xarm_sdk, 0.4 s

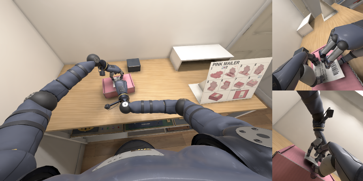R 561 42 899, 77 8 -64, 63 6 77, 27, tips 15 25 124, 24 66 126, 6 66 125, -10 40 64, -21 39 59. L 626 45 888, 1 -1 -100, -27 96 -2, 39, tips 15 -20 125, 24 -74 125, 7 -76 126, -10 -40 66, -21 -39 59. Base. Head -10 55. Camera 120 -14 1412, 57 -10 -81, -18 -98 0
right.set_servo_cartesian([561.3, 41.8, 899.3, 129.5, -0.2, 95.8])
right.set_gripper_position(235)
right.move_thumb(15.3, 24.6, 124.0)
right.move_index(23.5, 66.1, 125.7)
right.move_middle(6.2, 66.1, 125.0)
right.move_ring(-9.7, 40.0, 64.3)
right.move_little(-21.4, 38.7, 59.1)
left.set_servo_cartesian([625.6, 45.2, 888.1, -179.1, 0.2, -164.4])
left.set_gripper_position(349)
left.move_thumb(15.1, -20.2, 124.7)
left.move_index(23.9, -73.9, 125.1)
left.move_middle(6.8, -75.5, 125.7)
left.move_ring(-10.0, -40.3, 66.0)
left.move_little(-21.4, -38.9, 59.4)
base.move(0.0, 0.0, 0.0)
head.move(-10.1, 54.5)

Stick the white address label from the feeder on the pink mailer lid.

right.set_servo_cartesian([562.4, 42.5, 906.5, 129.6, -0.1, 95.8])
right.set_gripper_position(247)
right.move_thumb(14.9, 24.0, 124.9)
right.move_index(23.6, 66.2, 125.6)
right.move_middle(6.7, 66.7, 125.0)
right.move_ring(-9.8, 40.0, 65.8)
right.move_little(-21.1, 38.8, 59.2)
left.set_servo_cartesian([624.7, 48.5, 881.1, -179.1, -0.1, -164.5])
left.set_gripper_position(412)
left.move_thumb(14.3, -13.5, 125.1)
left.move_index(24.0, -73.9, 125.1)
left.move_middle(5.8, -75.5, 125.7)
left.move_ring(-10.1, -40.5, 65.3)
left.move_little(-20.8, -38.1, 58.6)
